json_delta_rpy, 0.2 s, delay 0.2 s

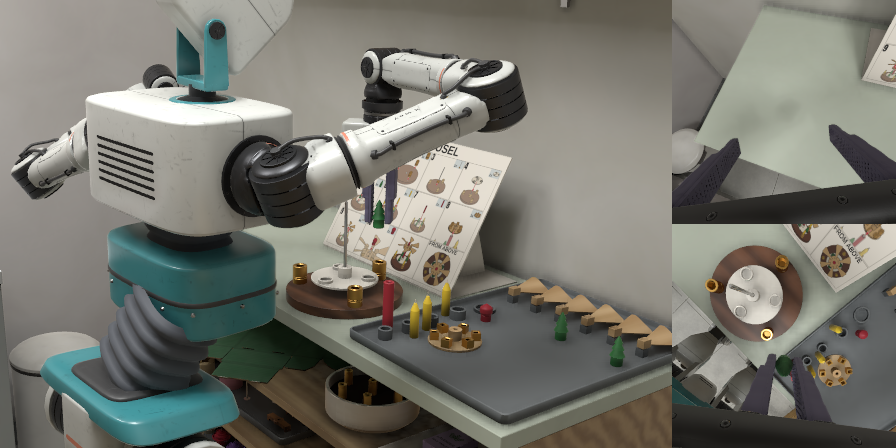R 378 -79 197, 0 -1 -100, 57 -82 0, 24. L 371 474 159, 47 17 -87, 34 -94 0, 128. Base. Camera -683 -1168 618, 64 72 -28, 75 -66 2

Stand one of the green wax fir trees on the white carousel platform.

{"right": {"position": {"x": 13.1, "y": 40.1, "z": 18.9}, "grip": 0.16}}
